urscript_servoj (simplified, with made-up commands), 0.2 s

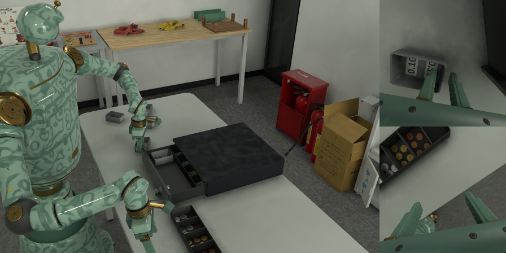R joints 45 48 -29 92 93 -114 49, 539 -382 887, 21 3 -98, 16 -99 0, 80. L joints 49 57 -73 122 85 -100 96, 349 245 783, -1 1 -100, 2 -100 -1, 24. Torso joints 309. Base. Camera 734 -1100 1713, -10 85 -51, 99 12 0
right: servoj([0.7900, 0.8461, -0.4986, 1.6064, 1.6145, -1.9896, 0.8497])
right: rq_move(71)
left: servoj([0.8568, 0.9894, -1.2820, 2.1317, 1.4912, -1.7403, 1.6686])
left: rq_move(200)
set_torso([0.309])
set_base([0.000, 0.000, 0.0000])

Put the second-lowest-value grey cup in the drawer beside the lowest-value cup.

left: servoj([0.8430, 0.9849, -1.2840, 2.1208, 1.4676, -1.7242, 1.6580])
set_base([0.000, 0.000, -0.0004])
